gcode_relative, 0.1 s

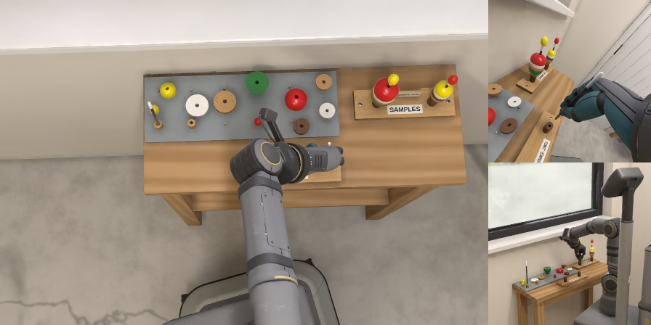R 385 -189 140, 23 -15 -96, -35 -94 6, 0, tips 13 34 104, 18 43 105, 3 43 105. Camera 187 6 1318, 18 -5 -98, -27 -96 -1

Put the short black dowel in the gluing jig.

G91 G1 X-0.7 Y0.2 Z-9.0
